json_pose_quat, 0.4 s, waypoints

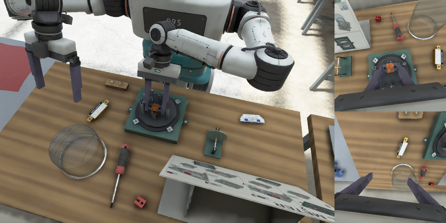R 423 -301 1073, 38 -6 -92, 16 99 0, 128. L 349 -16 967, 40 -1 -92, -3 -100 0, 48. Base. Camera 747 111 1586, -53 -11 -84, -22 97 1
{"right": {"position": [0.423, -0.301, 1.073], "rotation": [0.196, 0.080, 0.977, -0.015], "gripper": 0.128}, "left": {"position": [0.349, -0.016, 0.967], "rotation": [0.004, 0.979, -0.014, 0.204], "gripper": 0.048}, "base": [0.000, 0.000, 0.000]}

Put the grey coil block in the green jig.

{"left": {"position": [0.346, -0.014, 0.960], "gripper": 0.038}}
